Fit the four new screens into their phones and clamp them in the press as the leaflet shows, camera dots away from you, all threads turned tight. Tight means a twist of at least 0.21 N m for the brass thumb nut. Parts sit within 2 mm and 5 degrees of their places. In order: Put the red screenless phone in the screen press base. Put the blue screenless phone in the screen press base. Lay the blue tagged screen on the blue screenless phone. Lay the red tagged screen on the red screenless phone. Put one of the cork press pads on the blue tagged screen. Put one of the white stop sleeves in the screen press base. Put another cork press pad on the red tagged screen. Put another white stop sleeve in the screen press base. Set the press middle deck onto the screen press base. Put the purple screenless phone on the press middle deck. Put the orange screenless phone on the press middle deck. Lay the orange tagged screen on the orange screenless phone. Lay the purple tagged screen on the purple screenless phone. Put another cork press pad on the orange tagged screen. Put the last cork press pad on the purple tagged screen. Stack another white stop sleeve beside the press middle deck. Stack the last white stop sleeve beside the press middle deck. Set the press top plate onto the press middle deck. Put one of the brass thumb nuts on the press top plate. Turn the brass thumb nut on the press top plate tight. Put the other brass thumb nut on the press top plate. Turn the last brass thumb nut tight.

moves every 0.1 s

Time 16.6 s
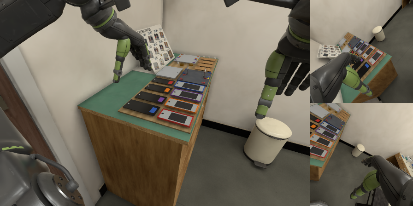C534 R555540312500600500566500575096t515488623i521606624m504606625r487607622l472604602e591514241 L485543349500600499433499425096t515512623i521394624m504394625r487393622l472396602e405529312 E542534

R501499499 L501499499
R501496499 L501496499
R500490499e499491501 L500489499e500492500
R500481499e499482501 L500481499e500484500
R501475499e499477500 L501475499e500478500
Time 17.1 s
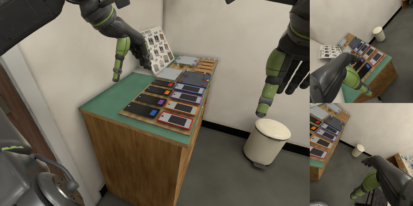C534 R555539312500600500566500575096t515488623i521606624m504606625r487607622l472604602e591515241 L485542349500600499433499425096t515512623i521394624m504394625r487393622l472396602e405530312 E542534

R501475499e498477500 L501474499e501477499
R501477499e498479501 L501477499e500479500
R500481499e500481501 L501481499e499483501
R500488499e502484501 L501487499e498488503
hold
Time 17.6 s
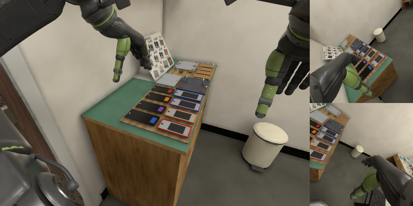C534 R555540312500600500566500575096t515488623i521606624m504606625r487607622l472604602e591515241 L485543349500600499433499425096t515512623i521394624m504394625r487393622l472396602e405529312 E542534

R501499499
L500499499
hold
hold
B501499501
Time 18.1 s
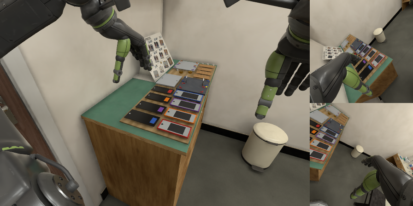C534 R555540312500600500566500575096t515488623i521606624m504606625r487607622l472604602e591514241 L485543349500600499433499425096t515512623i521394624m504394625r487393622l472396602e405529312 E542534

B506496504
B515492509
B524486514
B532481519
B540477523
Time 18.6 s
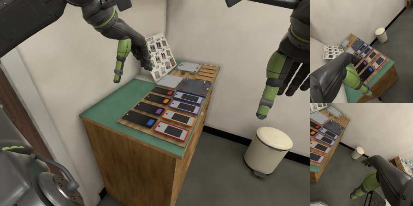C534 R556540312500600500566499575096t515488623i521606624m504606625r487607622l472604602e593514241 L486543349500600499433500425096t515512623i521394624m504394625r487393622l472396602e406529312 E542534

B546475527
B551472530
B556469533
B559468535
B560468536
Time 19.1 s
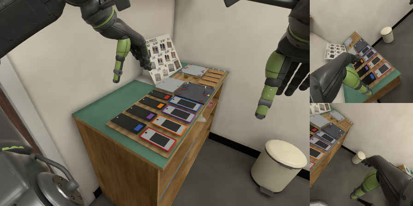C534 R555540312500600500566500575096t515488623i521606624m504606625r487607622l472604602e588514239 L485543349500600499433500425096t515512623i521394624m504394625r487393622l472396602e402529312 E542534

B559467535
B558468534
B556469533
B551472531
B545474528
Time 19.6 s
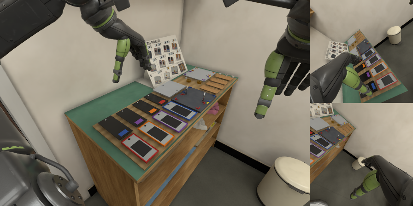C534 R555540312500600500566500575096t515488623i521606624m504606625r487607622l472604602e590514241 L485543349500600499433499425096t515512623i521394624m504394625r487393622l472396602e404529312 E542534

B539478524
B532482519
B524486514
B515491509
B507496504
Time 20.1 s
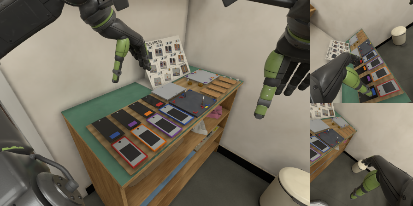C534 R554540312500600500566500575096t515488623i521606624m504606625r487607622l472604602e589514241 L485543349500600499433499425096t515512623i521394624m504394625r487393622l472396602e403530312 E542534

B506498505
B513495513
B523491523
B534487533
B543483541
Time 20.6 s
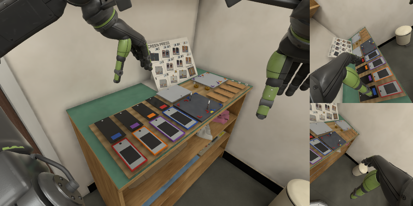C534 R556540312500600501566499575096t515488623i521606624m504606625r487607622l472604602e591514239 L486543349500600500433500425096t515512623i521394624m504394625r487393622l472396602e405529313 E542534

B551480548
B556479553
B560479557
B563478560
B562478560
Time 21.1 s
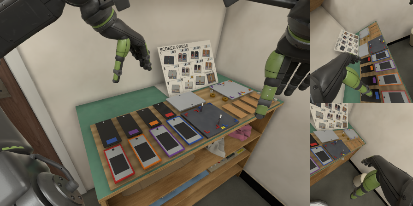C534 R555540312500600500566500575096t515488623i521606624m504606625r487607622l472604602e588514238 L485543349500600499433500425096t515512623i521394624m504394625r487393622l472396602e403529313 E542534

B561479559
B558480555
B553480551
B545483544
B537486537
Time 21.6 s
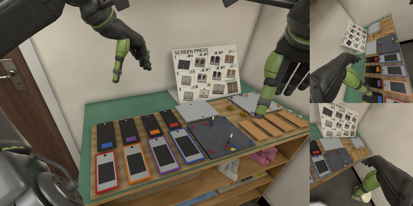C534 R554540312500600500566500575096t515488623i521606624m504606625r487607622l472604602e588514239 L485543349500600499433499425096t515512623i521394624m504394625r487393622l472396602e403530312 E542534

B528489527
B518492518
B508497508
B503498506
B502496512
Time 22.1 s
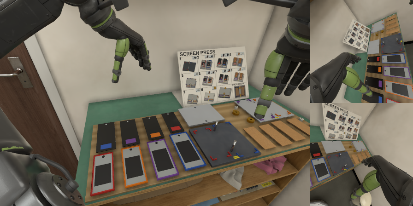C534 R554540312500600500566500575096t515488623i521606624m504606625r487607622l472604602e591514241 L485543349500600499433500425096t515512623i521394624m504394625r487393622l472396602e405530312 E542534

B505492522
B508488532
B510485541
B512482550
B514479558
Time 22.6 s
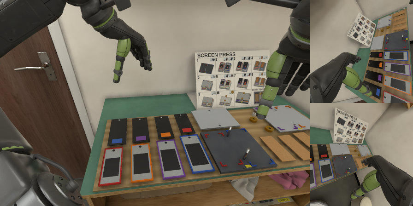C534 R555540312500600500566500575096t515488623i521606624m504606625r487607622l472604602e591514239 L485543349500600499433499425096t515512623i521394624m504394625r487393622l472396602e405529314 E542534

B515477565
B517476570
B518475574
B519473578
B520472581
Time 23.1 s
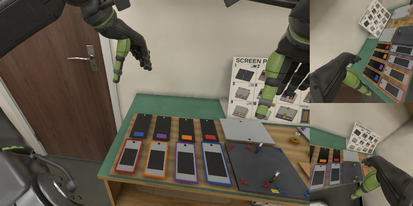C534 R555540312500600500566500575096t515488623i521606624m504606625r487607622l472604602e590514239 L485543349500600499433499425096t515512623i521394624m504394625r487393622l472396602e406529315 E542534

B521471581
B520472581
B520473579
B519473577
B518474573
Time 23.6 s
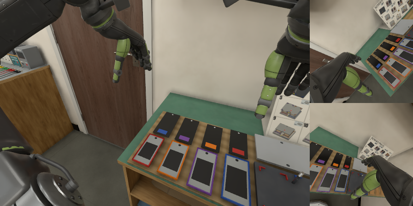C534 R555540312500600500566500575096t515488623i521606624m504606625r487607622l472604602e590514239 L485543349500600499433499425096t515512623i521394624m504394625r487393622l472396602e405529315 E542534

B516477567
B515479561
B513481554
B511484546
B509487537
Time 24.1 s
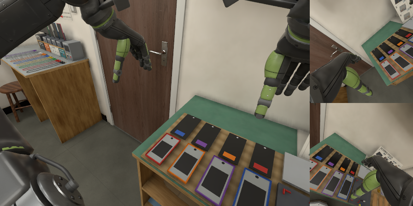C534 R555540312500600500566500575096t515488623i521606624m504606625r487607622l472604602e590514240 L485543349500600499433499425096t515512623i521394624m504394625r487393622l472396602e405529314 E542534

B506490528
B504493518
B502497508
hold
hold
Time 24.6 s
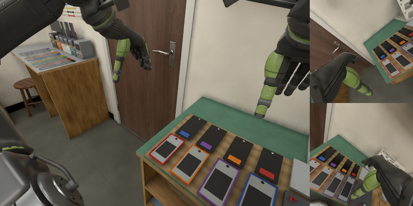C534 R555540312500600500566500575096t515488623i521606624m504606625r487607622l472604602e591514241 L485543349500600499433499425096t515512623i521394624m504394625r487393622l472396602e404529312 E542534

E495501
E476505
E446511
E412518
E383524
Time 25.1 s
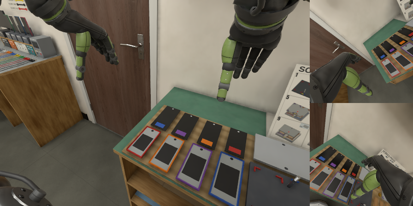C537 R533539323500600500545500589096t515488623i521606624m504606625r487607622l472604602e585513263 L456542342500600499454499411096t515512623i521394624m504394625r487393622l472396602e387528286 E527537

E364527
E358529
E366527
E387523
E419516
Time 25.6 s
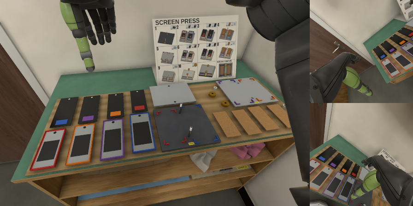C544 R468536325500600500482500598096t515488623i521606624m504606625r487607622l472604602e546510308 L396539293500600499517499401096t515512623i521394624m504394625r487393622l472396602e374525207 E490544

hold
hold
hold
hold
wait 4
R501500499499500501500
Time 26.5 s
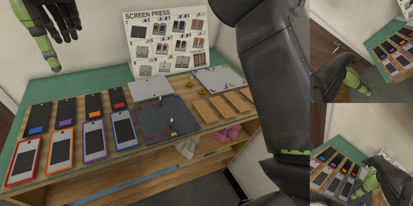C546 R453535319500600500467500594096t515488623i521606624m504606625r487607622l472604602e533510315 L387538276500600500532499405096t515512623i521394624m504394625r487393622l472396602e379525188 E481546

R500501497497500502500
R499503495494499503500e503501501
R498505493491499505500e505501502
R497506490489499507500e507502504
R497506486486499508500e508504505
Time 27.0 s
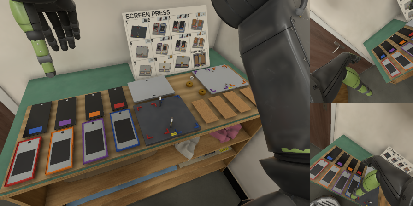C546 R452538315493599488465509593096t515488623i521606624m504606625r487607622l472604602e536511316 L387538276500600499532499405096t515512623i521394624m504394625r487393622l472396602e379525188 E481546

R496506484483499509500e510505505
R495504481479500511500e512505505
R496501478476501512500e514506506
R496497476473503513500e515507507
R496492475470504513500e517508507
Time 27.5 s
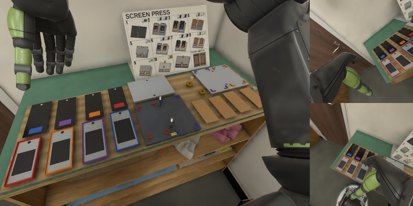C546 R448539304476586455462535586096t515488623i521606624m504606625r487607622l472604602e543514320 L387538276501600500532499405096t515512623i521394624m504394625r487393622l472396602e379524188 E481546

R497486475467506514500e519509507
R498479476464508515500e521511507
R499472480460510514500e522511506
R500465487457512514500e523512506
R502459496454513513500e524513505
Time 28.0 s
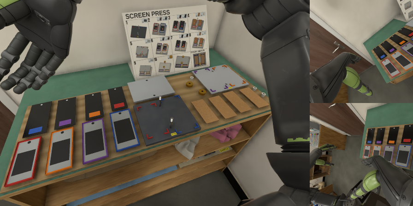C546 R445526290450532419458573555096t515488623i521606624m504606625r487607622l472604602e554519323 L387538276501600500532499405096t515512623i521394624m504394625r487393622l472396602e379525188 E481546

R504456506451515512500e525514504
R506455518449517511500e525515503
R509455531447518509500e526515502
R513460544445518508500e527516501
R517469556444519507500e527516500
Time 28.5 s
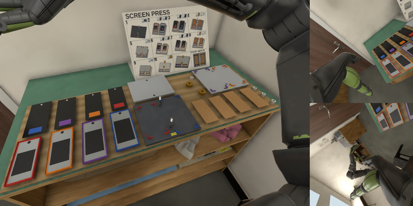C546 R448497304428445457447583483096t515488623i521606624m504606625r487607622l472604602e568526324 L387538276501600500532499405096t515512623i521394624m504394625r487393622l472396602e379525188 E481546

R521481566443520506500e527516498
R525494572442520505500e527515496
R529510575441520504500
R533525573442520503500
R537539568442520502500
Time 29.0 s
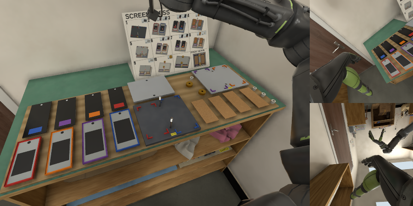C546 R461498346435445553425530441096t515488623i521606624m504606625r487607622l472604602e582535322 L387538276501600500532499405096t515512623i521394624m504394625r487393622l472396602e379525188 E481546

R541550559444520502500e525514491
R544557549446521501500e523515491
R545560538448520500500e521512490
R545558527451519501500
R544556516454519501500
